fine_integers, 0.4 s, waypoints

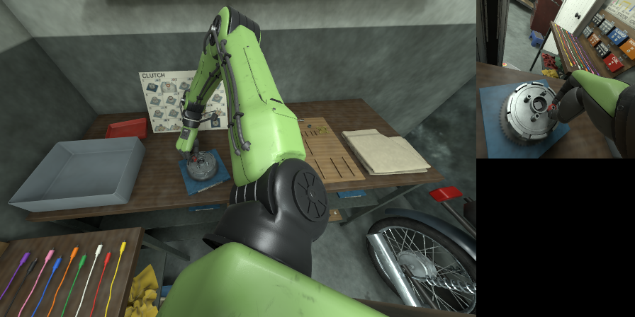R 421 -372 93, 0 0 -100, 1 100 0, 5, tips 15 31 124, 16 59 126, 7 44 67, -10 42 59. Base. Head -66 52. Camera 80 -69 620, 25 -56 -79, -91 -41 0
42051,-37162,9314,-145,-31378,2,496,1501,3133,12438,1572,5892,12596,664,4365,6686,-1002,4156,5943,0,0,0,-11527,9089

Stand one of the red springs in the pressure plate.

42114,-37171,9106,-147,-31388,55,0,1555,3722,12302,1671,5395,12397,656,4360,6669,-1000,4159,5934,0,0,2,-11523,9089
